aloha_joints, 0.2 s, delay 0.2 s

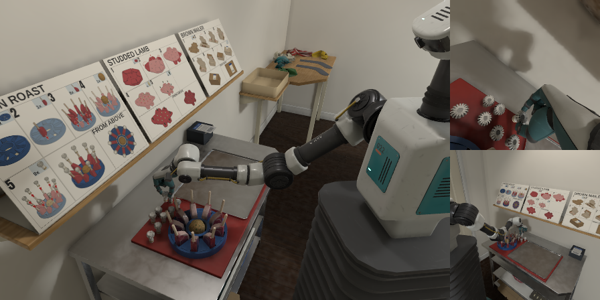R joints 36 12 56 -7 -59 27, 621 -393 102, 0 -1 -100, 87 -50 1, 14, tips 15 24 124, 16 62 125, 7 44 69, -10 40 62, -21 39 55. Torso joints 444. Base. Camera 507 515 884, -11 -83 -54, -99 11 3
[0.636, 0.210, 0.983, -0.120, -1.034, 0.476, 0.14, 0.015, 0.024, 0.124, 0.016, 0.062, 0.125, 0.007, 0.044, 0.069, -0.010, 0.040, 0.062, -0.021, 0.039, 0.055, 0.444, 0.000, 0.000, 0.000]

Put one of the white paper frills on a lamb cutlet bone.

[0.418, 0.242, 1.549, -0.032, -1.325, 0.431, 0.00, 0.016, 0.034, 0.123, 0.017, 0.053, 0.123, 0.007, 0.044, 0.065, -0.010, 0.040, 0.059, -0.020, 0.039, 0.053, 0.444, 0.000, 0.000, 0.000]
